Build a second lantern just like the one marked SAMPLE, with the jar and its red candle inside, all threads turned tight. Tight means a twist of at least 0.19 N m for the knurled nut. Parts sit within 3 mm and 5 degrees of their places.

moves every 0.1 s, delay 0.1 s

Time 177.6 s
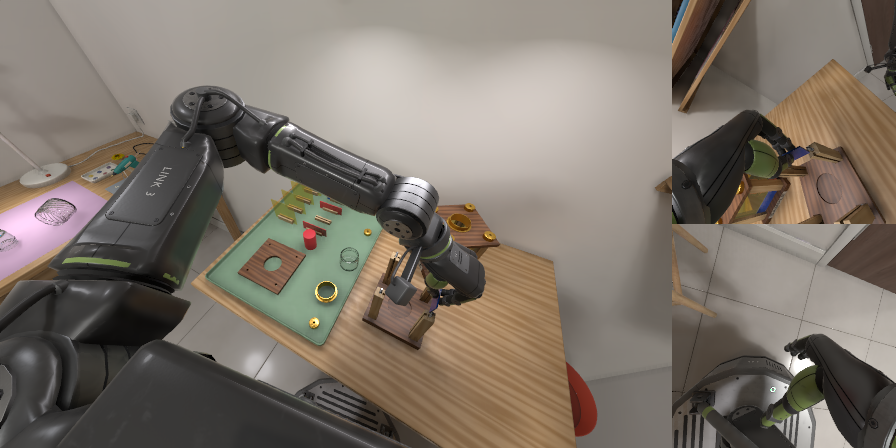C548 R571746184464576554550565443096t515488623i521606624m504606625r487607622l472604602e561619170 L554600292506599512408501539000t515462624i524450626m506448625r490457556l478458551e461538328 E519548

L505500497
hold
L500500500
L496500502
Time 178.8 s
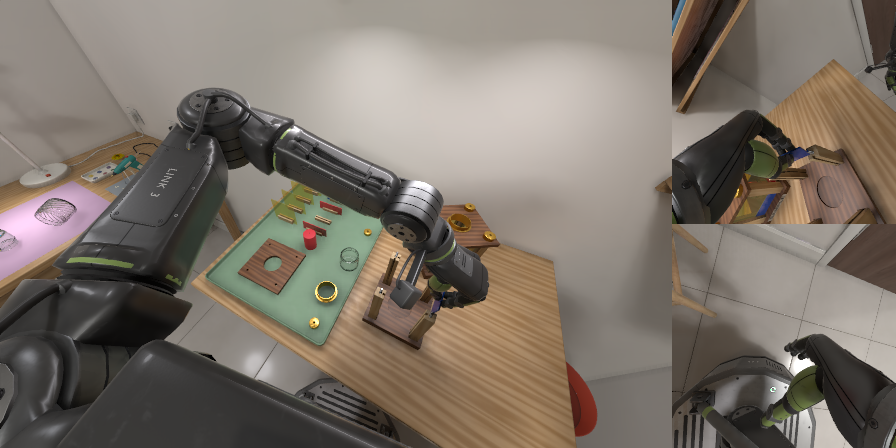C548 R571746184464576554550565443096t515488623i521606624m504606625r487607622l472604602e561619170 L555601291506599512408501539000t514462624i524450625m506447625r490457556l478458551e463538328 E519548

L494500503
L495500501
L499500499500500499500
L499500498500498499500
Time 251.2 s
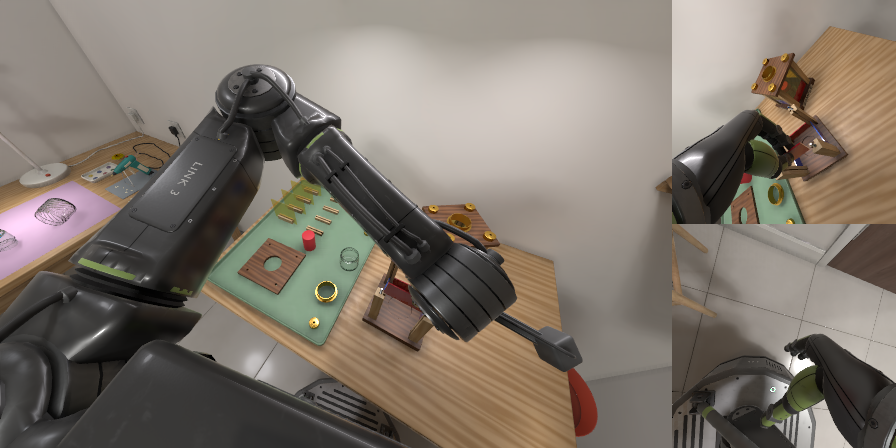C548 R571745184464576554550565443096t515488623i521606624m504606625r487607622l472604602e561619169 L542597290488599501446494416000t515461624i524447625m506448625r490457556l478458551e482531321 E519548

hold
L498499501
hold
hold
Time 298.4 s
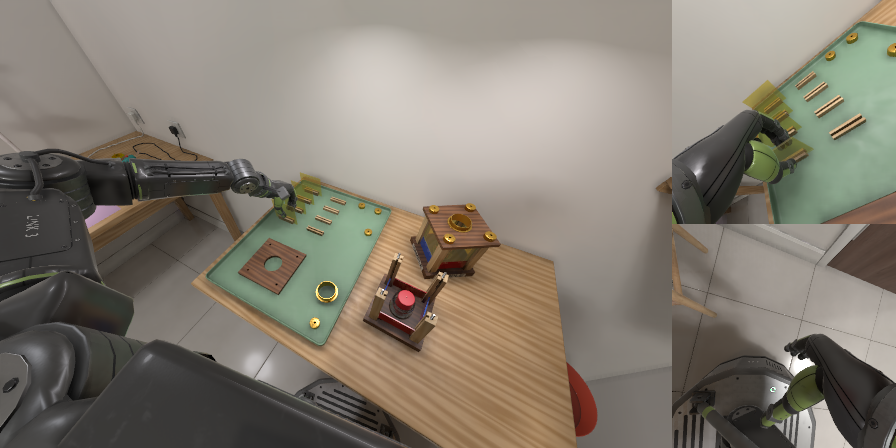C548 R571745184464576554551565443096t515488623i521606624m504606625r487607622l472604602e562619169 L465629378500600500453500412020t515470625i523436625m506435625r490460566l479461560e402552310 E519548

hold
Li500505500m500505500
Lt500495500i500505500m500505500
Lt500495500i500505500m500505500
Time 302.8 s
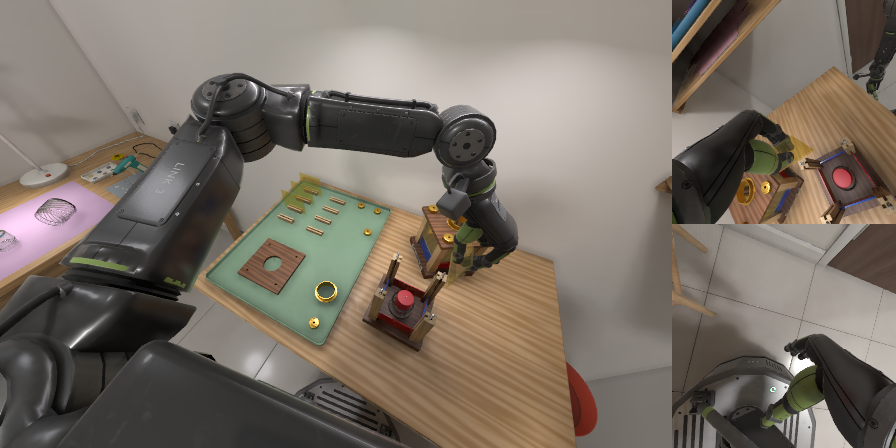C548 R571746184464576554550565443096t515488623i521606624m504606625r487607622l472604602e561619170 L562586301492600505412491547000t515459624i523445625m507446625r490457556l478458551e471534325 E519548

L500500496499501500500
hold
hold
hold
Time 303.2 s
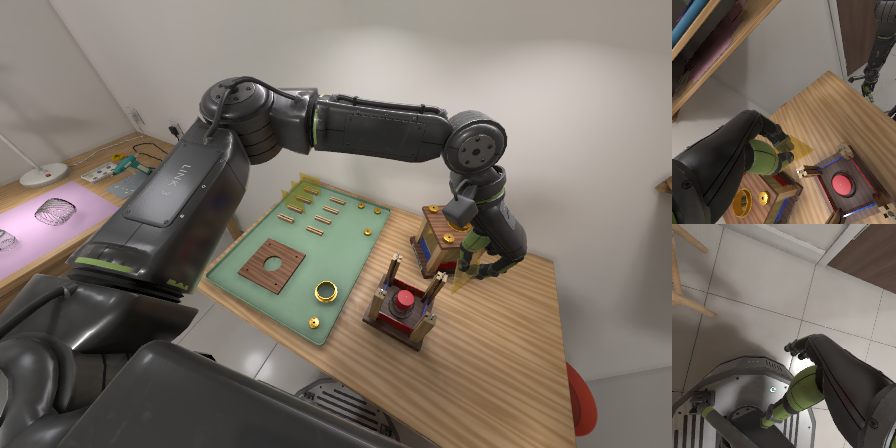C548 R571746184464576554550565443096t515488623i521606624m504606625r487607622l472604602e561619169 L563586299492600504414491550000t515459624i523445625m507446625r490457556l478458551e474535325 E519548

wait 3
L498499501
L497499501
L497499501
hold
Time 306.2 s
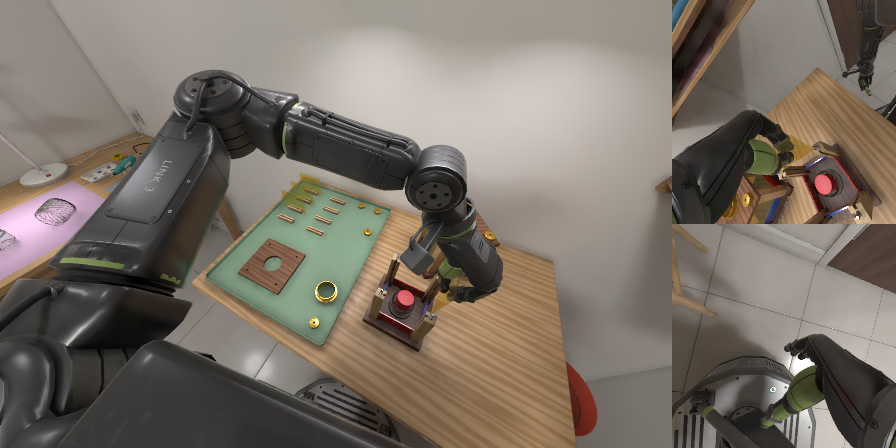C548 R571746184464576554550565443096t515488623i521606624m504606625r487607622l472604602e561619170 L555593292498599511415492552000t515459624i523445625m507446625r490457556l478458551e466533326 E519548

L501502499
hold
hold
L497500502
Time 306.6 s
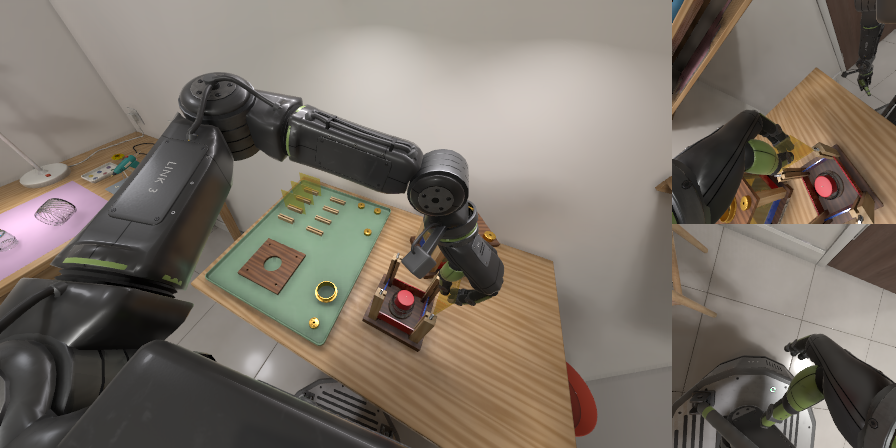C548 R571746184464576554550565443096t515488623i521606624m504606625r487607622l472604602e561619170 L555594291498599511415492552000t515459624i523445625m507446625r490457556l478458551e467534326 E519548

L494500503
hold
hold
L502500499
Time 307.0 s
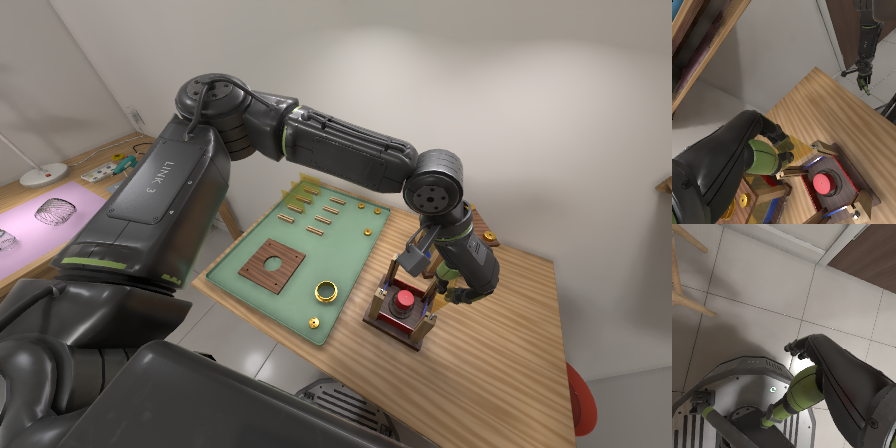C548 R571746184464576554550565443096t515488623i521606624m504606625r487607622l472604602e561619170 L554594292498599511415492552000t515459624i523445625m507446625r490457556l478458551e466534326 E519548

L504500498
L503500498
hold
L496500502
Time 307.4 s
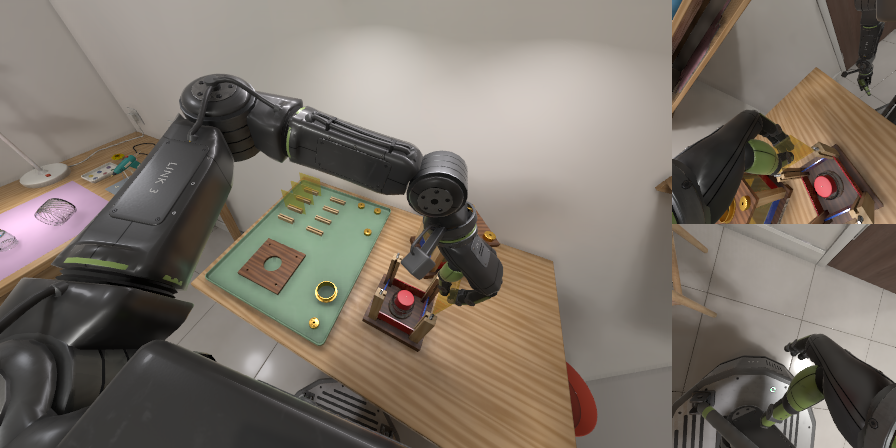C548 R571746184464576554550565443096t515488623i521606624m504606625r487607622l472604602e561619170 L555595291498599511415492552000t515458624i523445625m507446625r490457556l478458551e467534326 E519548

L493500504
hold
hold
L502499499
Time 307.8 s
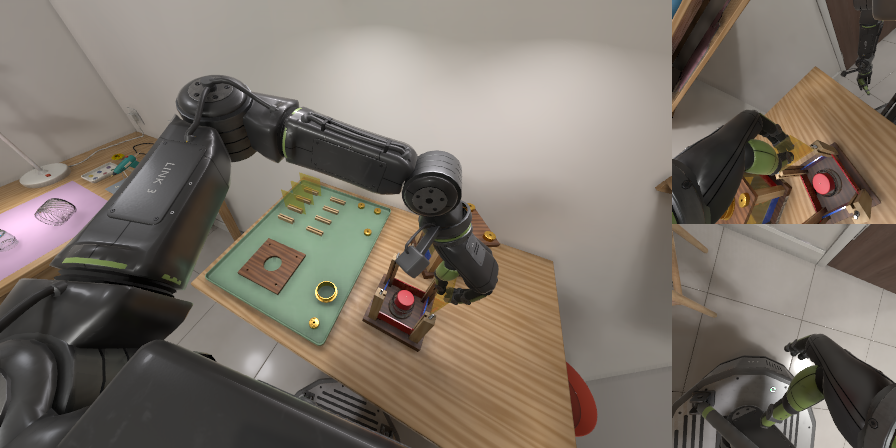C548 R571746184464576554550565443096t515488623i521606624m504606625r487607622l472604602e561619170 L554595292498599511415492552000t516458624i523445626m507446625r490457556l478458551e466534326 E519548

L505500498
L504500498
L500500499
L496499502
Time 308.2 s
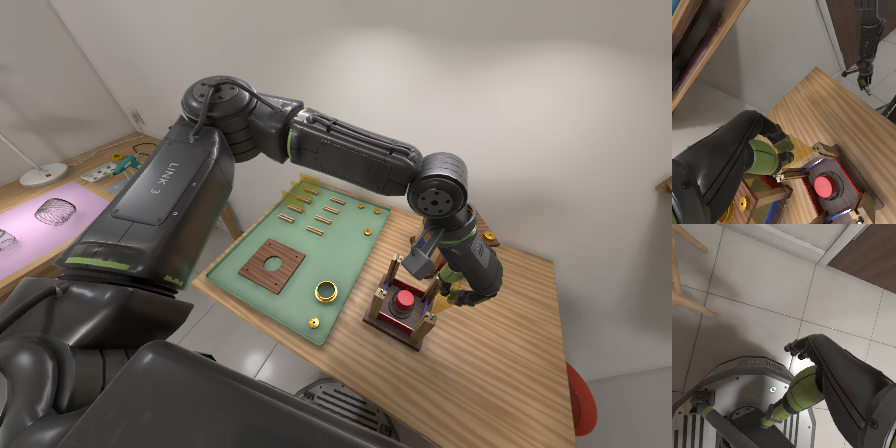C548 R571746184464576554550565443096t515488623i521606624m504606625r487607622l472604602e561619170 L555595291498599511415492552000t515458624i523445625m507446625r490457556l478458551e468535326 E519548

L493499504
L494500503
hold
L502500499
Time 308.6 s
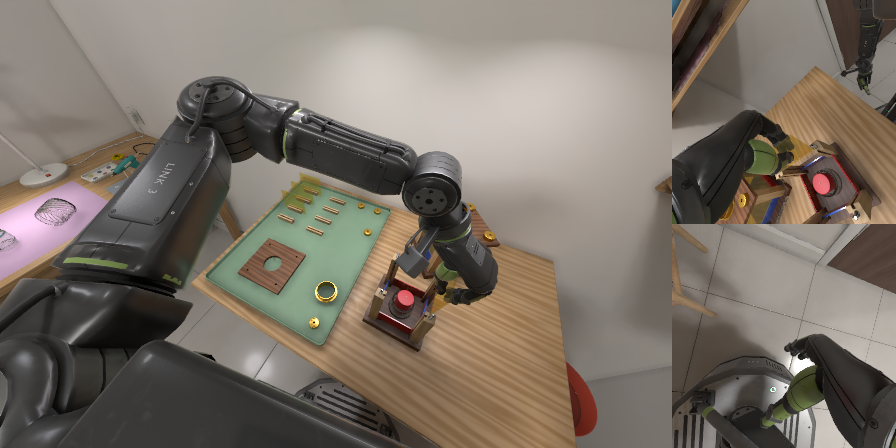C548 R571746184464576554550565443096t515488623i521606624m504606625r487607622l472604602e561619170 L554595292498599511415492552000t516458624i523445626m507446625r490457556l478458551e466535327 E519548

L505500497e507496498
L504500497
hold
L496500503
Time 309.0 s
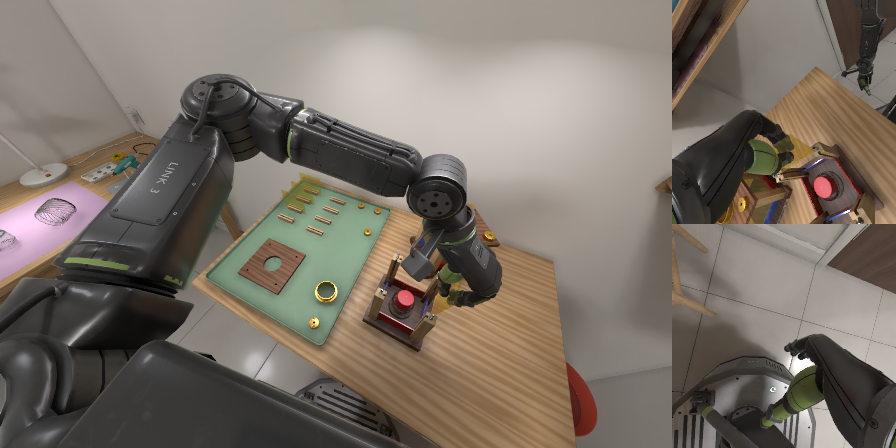C548 R571746184464576554550565443096t515488623i521606624m504606625r487607622l472604602e561619170 L555596291498599511415492552000t516458624i523445626m507446625r490457556l478458551e468534326 E519548

L493500504
hold
L498500498500500499500
L499500497499498499500
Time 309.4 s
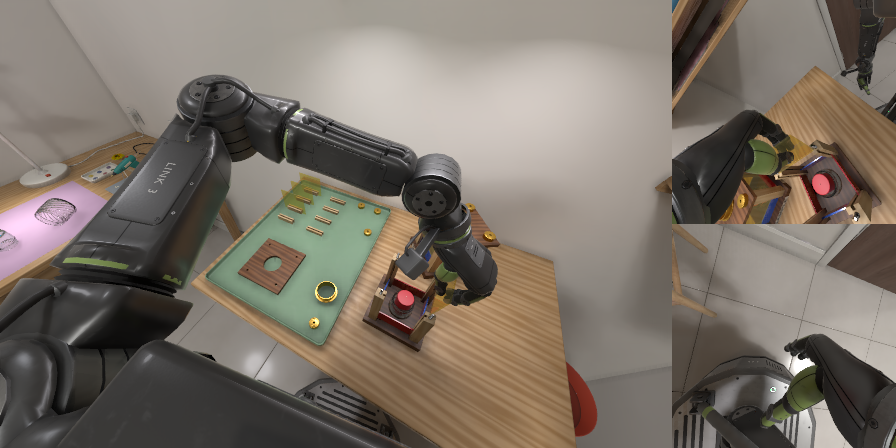C548 R571746184464576554550565443096t515488623i521606624m504606625r487607622l472604602e561619170 L554596292498599511415492552000t516458624i523445626m507446625r490457556l478458551e466534326 E519548

L498500499499496499500
hold
hold
L499499500499503500500
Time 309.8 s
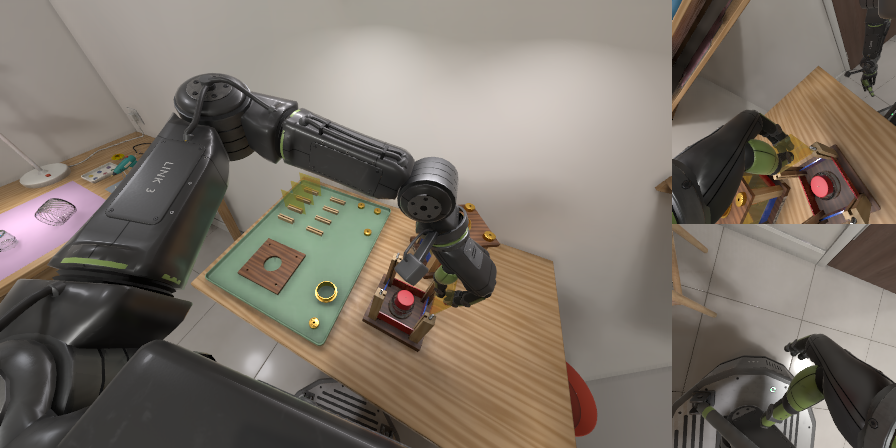C548 R571746184464576554550565443096t515488623i521606624m504606625r487607622l472604602e561619170 L554596291499599510413494549000t516458624i523445626m507446625r490457556l478458551e465534326 E519548

L500499499499507500500
L500500500499506500500
L500500500499502501500
L498499501499496501500
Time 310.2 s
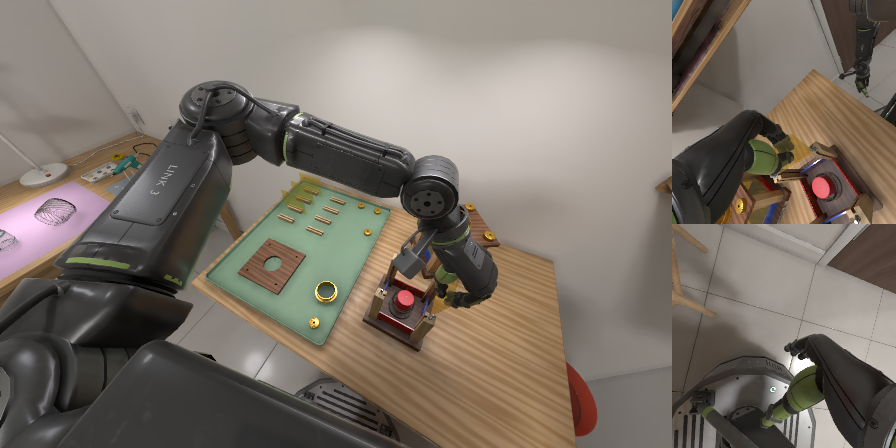C548 R571746184464576554550565443096t515488623i521606624m504606625r487607622l472604602e561619170 L554596291499600509417494555000t516458624i523445626m507446625r490457556l478458551e466536327 E519548

L498499502500492500500
L498499501500494500500
L499499501499498500500
L500499500499504500500
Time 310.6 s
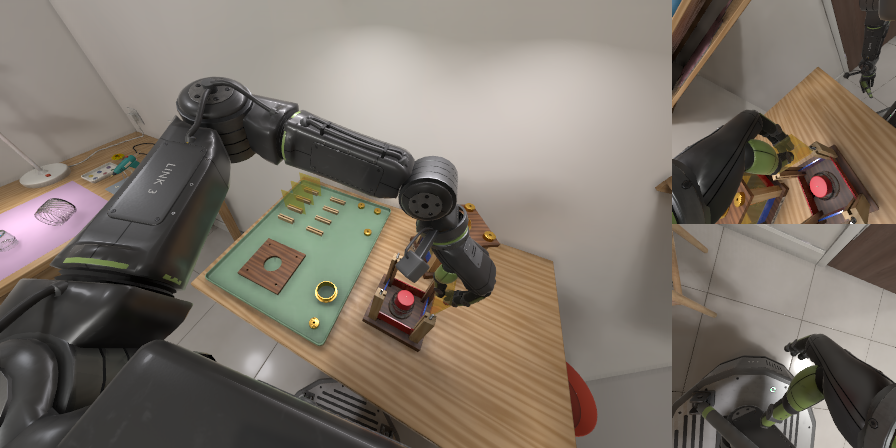C548 R571746184464576554550565443096t515488623i521606624m504606625r487607622l472604602e561619170 L554596291498600509413494549000t516458624i523445626m507446625r490457556l478458551e465535327 E519548

L501500499499509500500
hold
hold
L498499502499495501500e498493499
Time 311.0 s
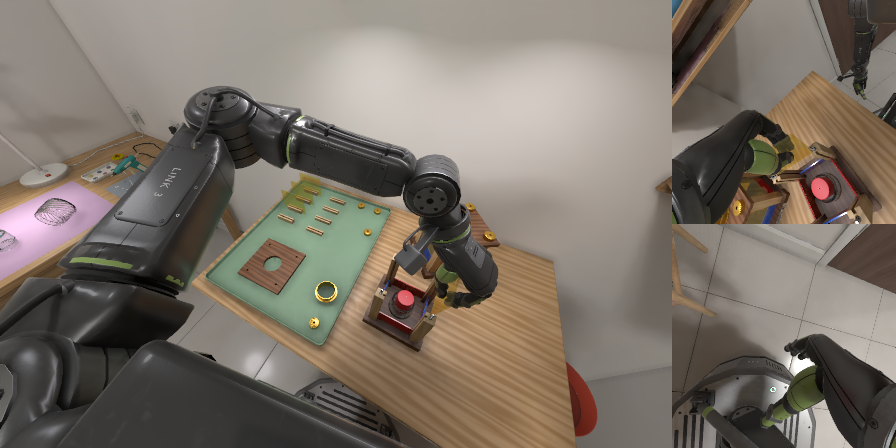C548 R571746184464576554550565443096t515488623i521606624m504606625r487607622l472604602e561619170 L554597291498600507417494556000t516458624i523445626m507446625r490457556l478458551e466538327 E519548

L497499503499491501500
L498499502500493500500t503485494i499508497m498508497
L499500501500498500500
L500500500499505500500
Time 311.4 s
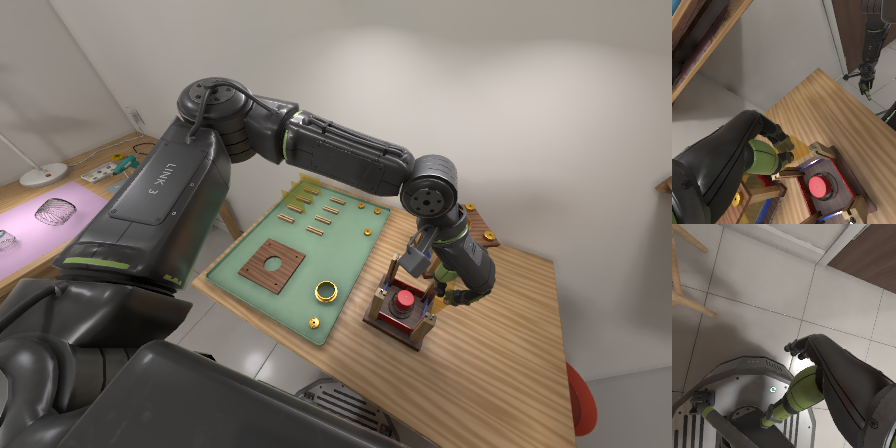C548 R571746184464576554550565443096t515488623i521606624m504606625r487607622l472604602e561619170 L554597292497600507413494548000t516458624i523445626m507445625r490457556l478458551e466535327 E519548

L501499499499510500500
L500499499499507500500m500506497
L500499500
L498500501499495501500
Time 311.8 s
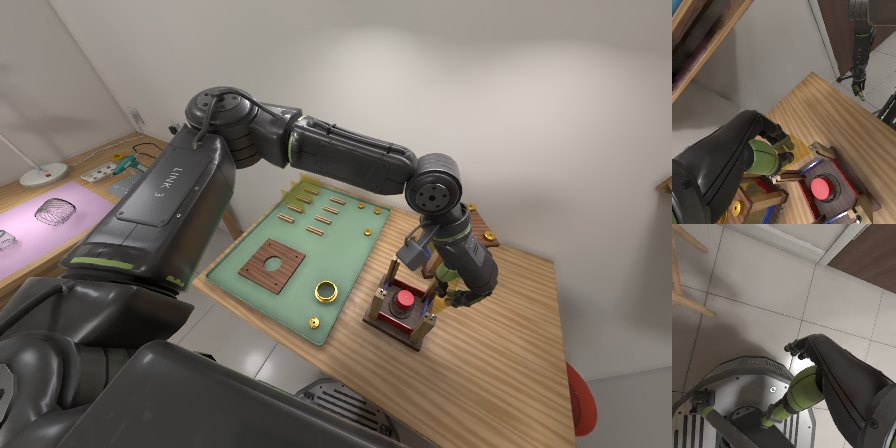C548 R571746184464576554550565443096t515488623i521606624m504606625r487607622l472604602e561619169 L555597291497600506417494556000t516459624i524445626m506446625r490457556l478458551e467538327 E519548

L497500502499489501500
L497499502
L498499501
L499500502498503499500
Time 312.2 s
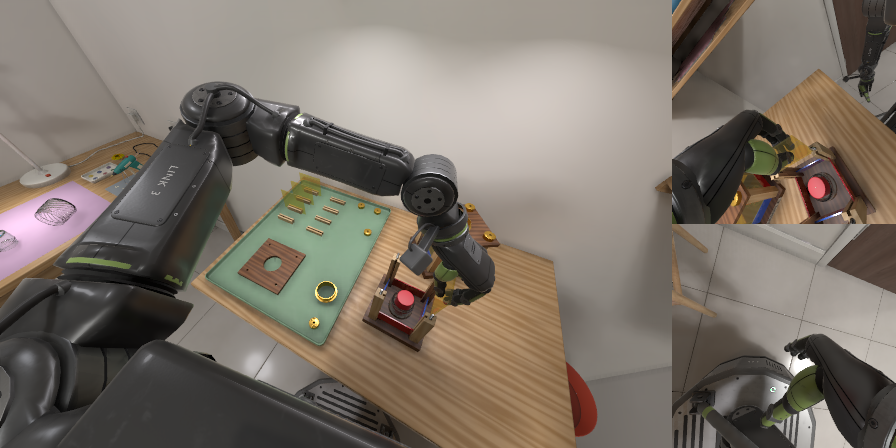C548 R571746184464576554550565443096t515488623i521606624m504606625r487607622l472604602e561619170 L554597292496600504413494548000t516459624i524445626m506445625r490457556l478458551e466536327 E519548

L499500502496505498500
L498500503496504497500
L498500503497502497500
L498499502498500498500
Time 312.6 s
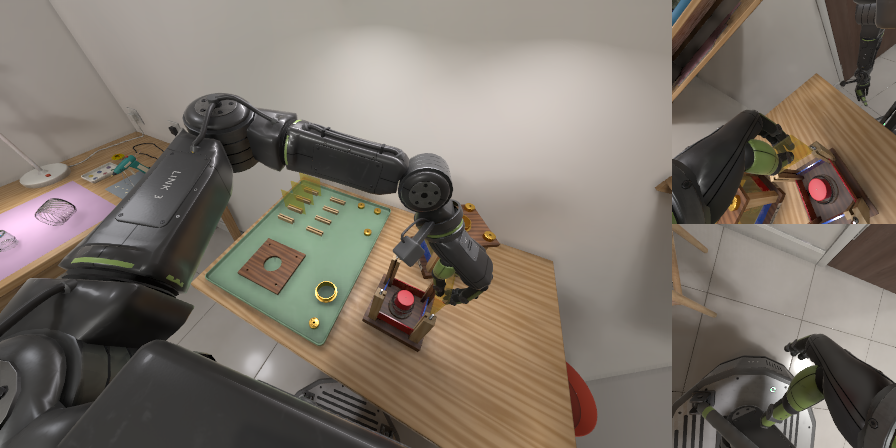C548 R571746184464576554550565443096t515488623i521606624m504606625r487607622l472604602e561619170 L554597292498600500415498553000t516459624i524445626m506446625r490457556l478458551e464541328 E519548

hold
hold
hold
hold
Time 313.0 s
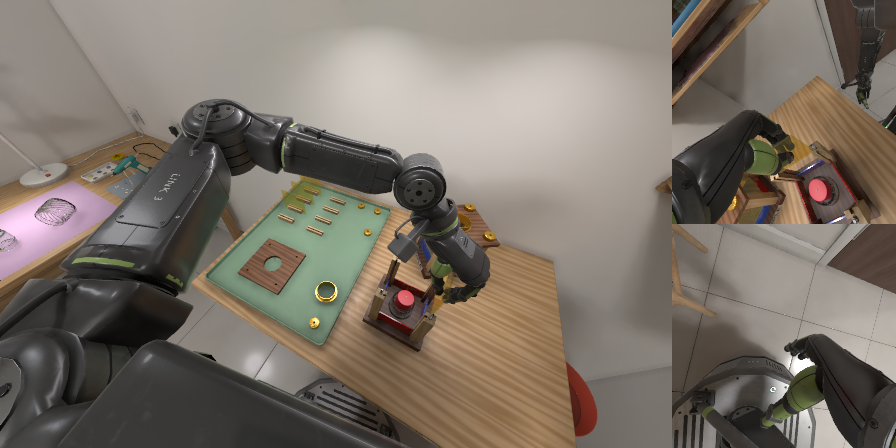C548 R571746184464576554550565443096t515488623i521606624m504606625r487607622l472604602e561619170 L554597293500600499415501553000t516459624i524445626m506446625r490457556l478458551e463542328 E519548

L499502500
L499506500
L499514500e500506501
L499522500e502509501
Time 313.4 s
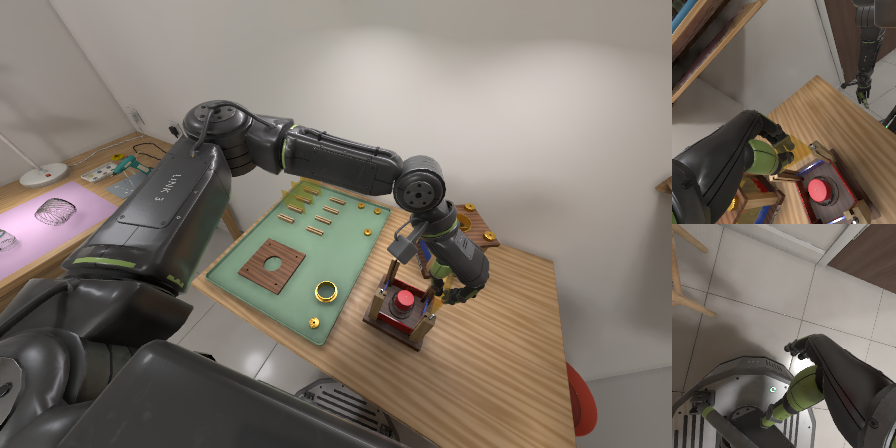C548 R571746184464576554550565443096t515488623i521606624m504606625r487607622l472604602e561619170 L554599293500600499415501553000t516459624i524445626m506446625r490457556l478458551e463543328 E519548

L499528500e502512501
L499528500e502514501
L499525500t502485495m500507497e502514501
L499519500e501511500
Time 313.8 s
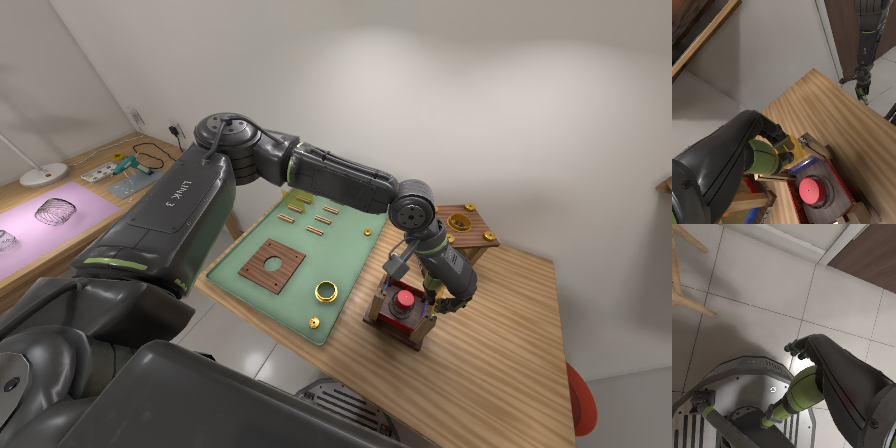C548 R571746184464576554550565443096t515488623i521606624m504606625r487607622l472604602e561619170 L554610293500600499415501553000t516459624i524445626m506446625r490457556l478458551e464548329 E519548

L499513500e501507500
L499507500e501504500
L499503500e500502500
hold
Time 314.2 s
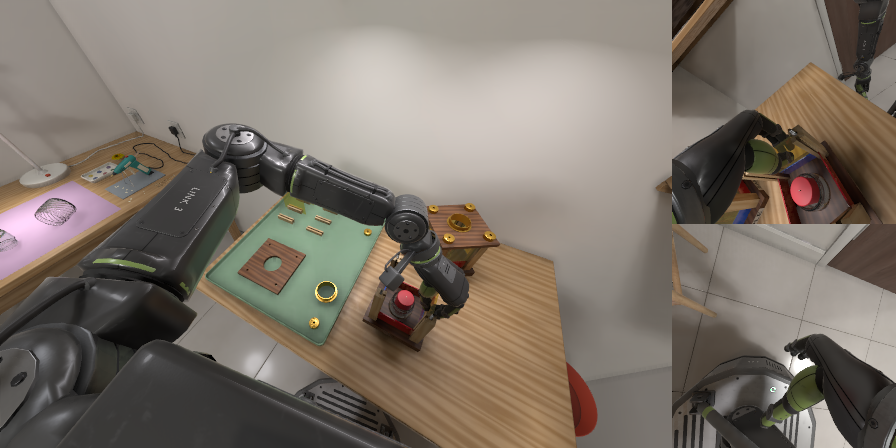C548 R571746184464576554550565443096t515488623i521606624m504606625r487607622l472604602e561619169 L554616293500600499415501553000t516459625i524445626m507446626r490457556l478458551e465551329 E519548

L499499500
hold
hold
Lt501489496i499506498m499505498
Lt500496499i500502499m500502499
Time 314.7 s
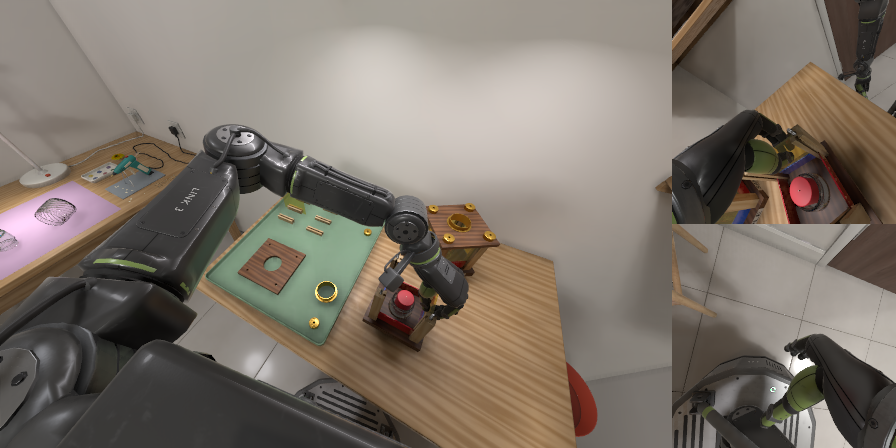C548 R571745184464576554550565443096t515488623i521606624m504606625r487607622l472604602e561619169 L554617293500600499415501553000t516459625i524445626m507446626r490457556l478458551e465551329 E519548

Lt500501500i500499500m500499500
Lt500503500i500497500m500497500
Lt500505500i500495500m500495500
Lt500509500i499493500m500493500r500500503l500502504
Lt500507500i499496500m500495500r500501504l500501503
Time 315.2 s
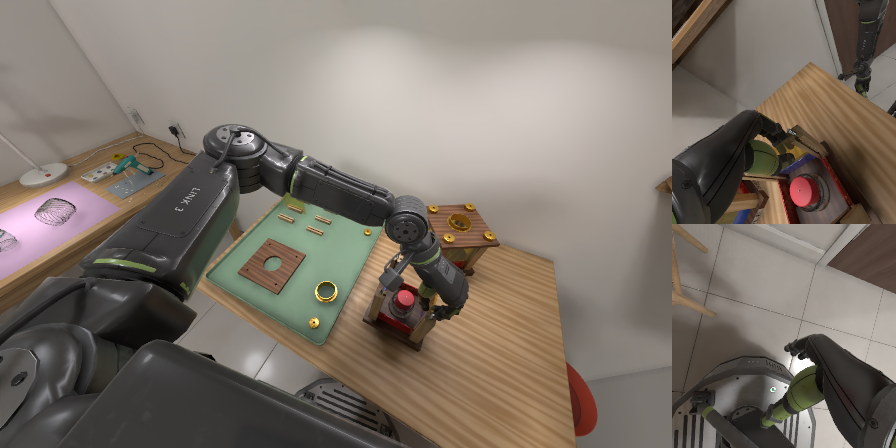C548 R571746184464576554550565443096t515488623i521606624m504606625r487607622l472604602e561619169 L554616293500600499415501553004t516462625i524442626m507443626r490457556l478458551e465551329 E519548

Lt500504500m500498500r500502507l501502506
Lr500501504l500500503
Lt500499500r499499504l500500503
Lr500500502l500500502
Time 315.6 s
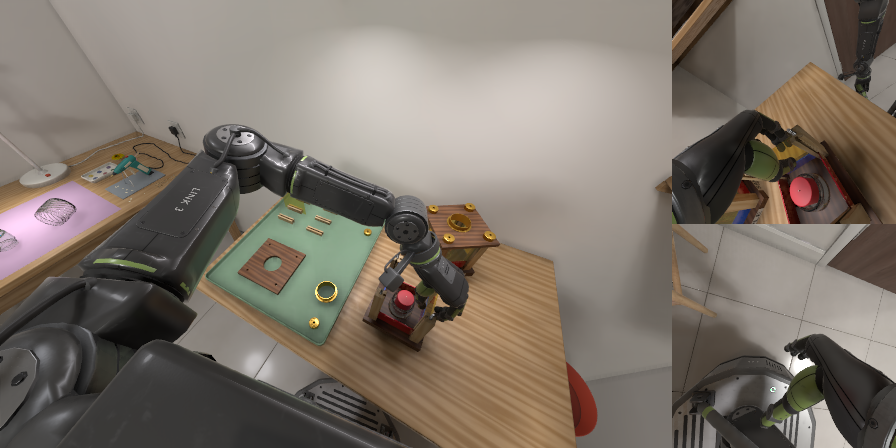C548 R571746184464576554550565443096t515488623i521606624m504606625r487607622l472604602e561619169 L554616293500600499415501553015t516468625i523438626m507438626r490459562l478460556e465551329 E519548

Lr500500502
hold
Lr500501501l501500501
Lr500501501
L499498500r500501501
L499489500r500501502l500501501
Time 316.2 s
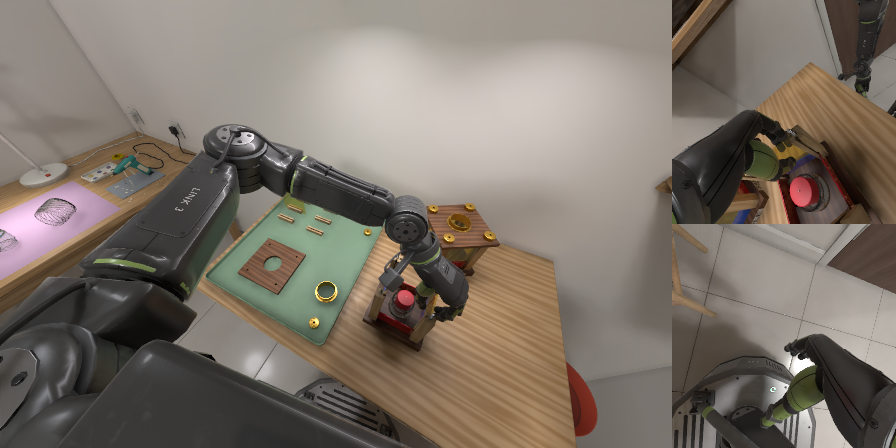C548 R571746184464576554550565443096t515488623i521606624m504606625r487607622l472604602e561619169 L554616293500600499415501553014t516468625i523438626m507438626r490459565l479460559e465551329 E519548

L499478501t499503500i500497500m500497500r500500501
L499466504500499499500
L497459510500497500500e491477499
L493465525500491500500e484477499
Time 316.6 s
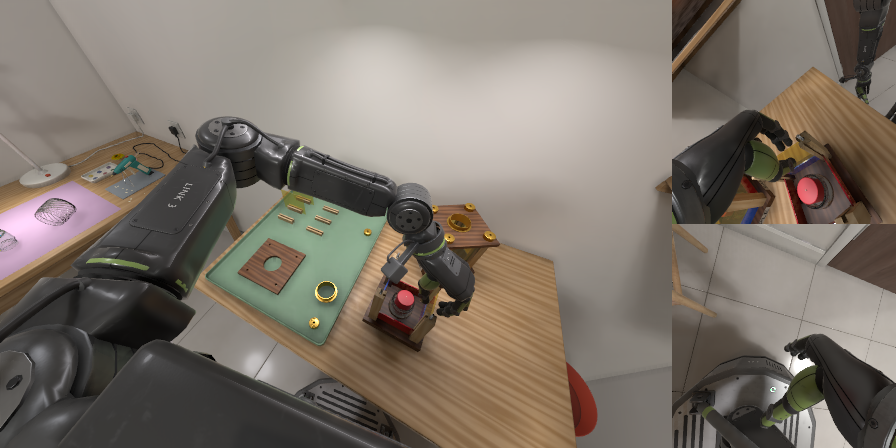C548 R571746184464576554550565443096t515488623i521606624m504606625r487607622l472604602e561619169 L554608293501600499415501552018t515470625i523436626m507436626r490460566l479461560e463547329 E519548

L490477539500484500500
L487485546500481500500
L485489547500482500500
L484493547500482501500
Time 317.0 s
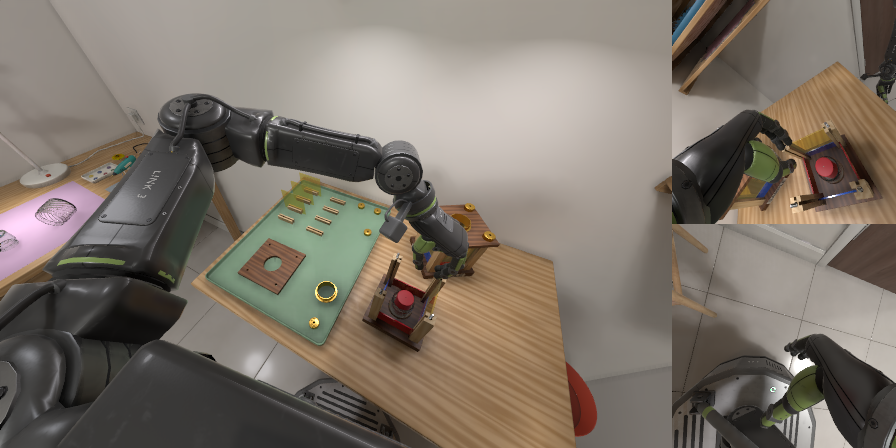C548 R571746184464576554550565443096t515488623i521606624m504606625r487607622l472604602e561619170 L550596308501600499406501534020t515471625i523435626m507435626r490460566l478461560e454540329 E519548

L482497546500482501500e478494497
L479501543500482500500e477496497
L477502543501482500500e476497496
L474505544501482500500e478499496
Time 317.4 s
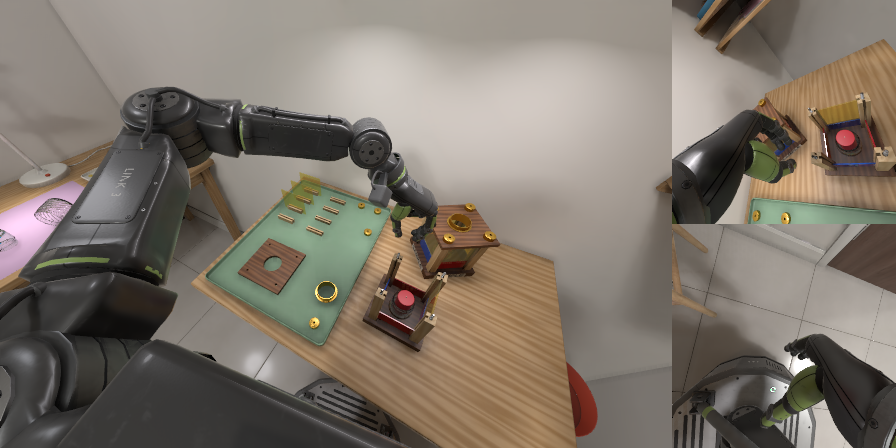C548 R571746184464576554550565443096t515488623i521606624m504606625r487607622l472604602e561619170 L543595328501600499400501507020t515471625i523435626m507435626r490460566l478461560e444538328 E519548

L472506543500481500500e479502496
L470506541500482500500e479501495
L467508541501482501500
L466508540501482501500
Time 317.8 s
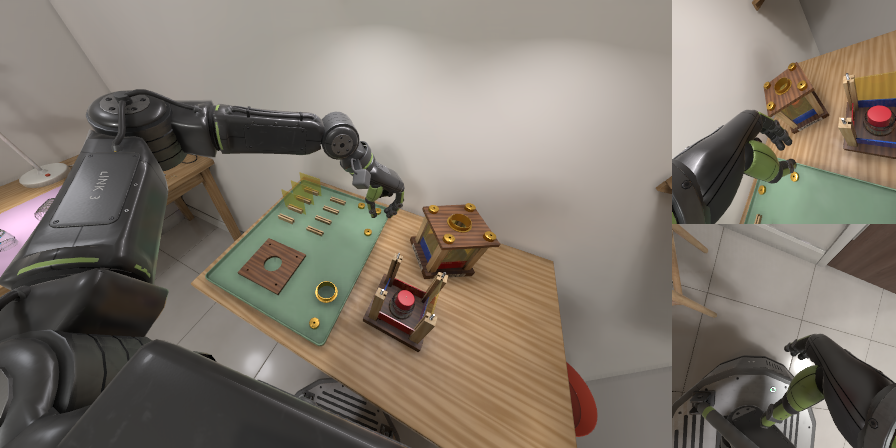C548 R571745184464576554550565443096t515488623i521606624m504606625r487607622l472604602e561619169 L531597346501600499402501479020t515471625i523435626m507435626r490460566l478461560e434539326 E519548

L465509537500482500500
L463510535500483500500
L461510534501483501500e482501493
L459511532501482501500e482500492
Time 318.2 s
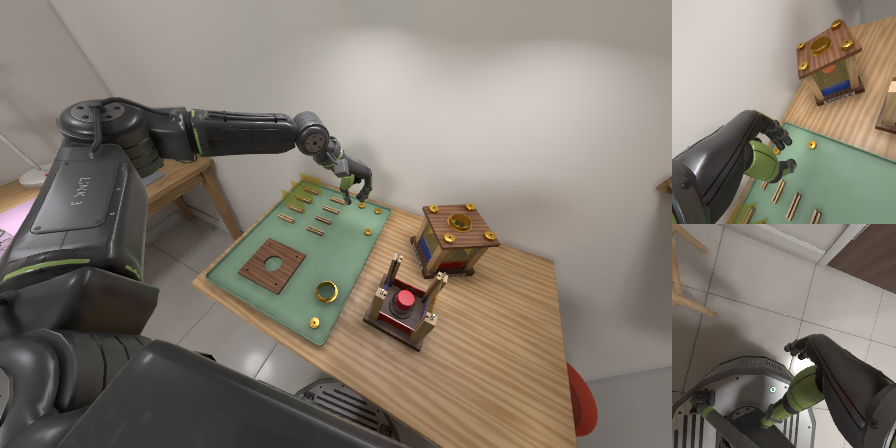C548 R571745184464576554550565443096t515488623i521606624m504606625r487607622l472604602e561619169 L516601363501600499411501454020t515471625i523435626m507435626r490460566l478461560e425541323 E519548

L459511530500483500500e483504493
L457511528500483500500e482506492
L457511526500484501500e484504492
L458513523500484501500e486505493
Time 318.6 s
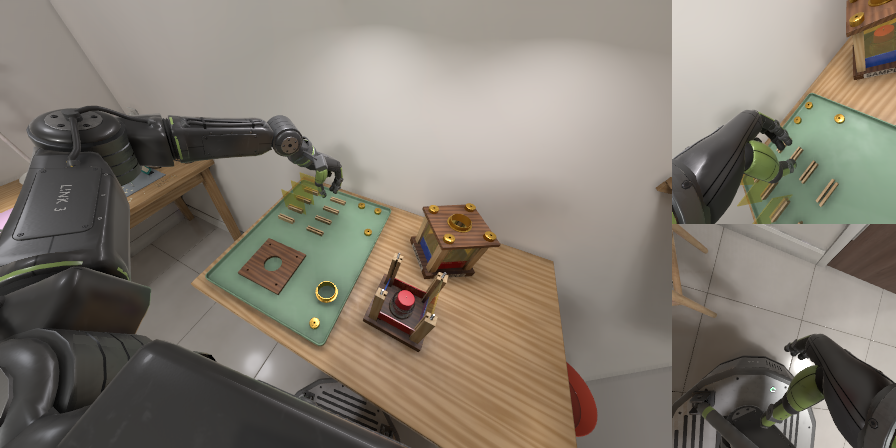C548 R571745184464576554550565443096t515488623i521606624m504606625r487607622l472604602e561619169 L498606377501600500426500432020t515471625i523435626m507435626r490460566l478461560e418542320 E519548

L461512520501486501500e487505493
L462512517501487500500e488505493
L464512516500487500500
L471509512500490500500
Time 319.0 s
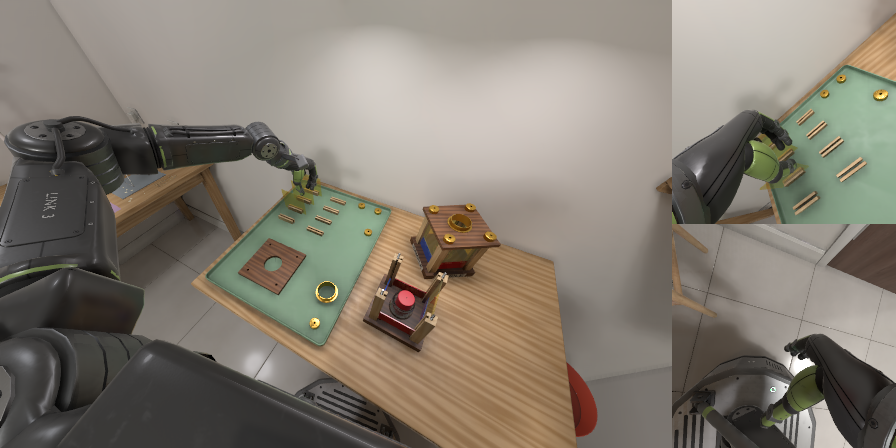C548 R571745184464576554550565443096t515488623i521606624m504606625r487607622l472604602e562619169 L480612386501600500443500418020t515471625i523435626m507435626r490460566l478461560e412544317 E519548

L479506509500493501500
L490503505500496501500
hold
hold
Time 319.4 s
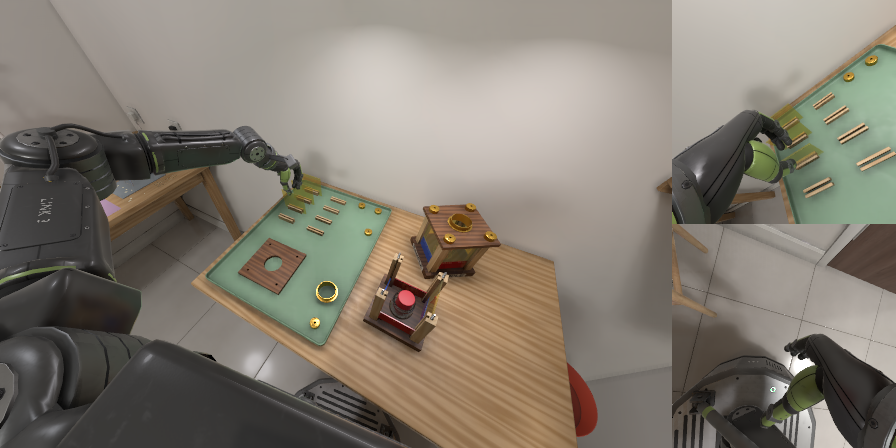C548 R571745184464576554551565443096t515488623i521606624m504606625r487607622l472604602e562619169 L470615390500600500453500412020t515471625i523435626m507435626r490460566l478461560e410546315 E519548

L501499499
hold
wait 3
L502499500
L503499499
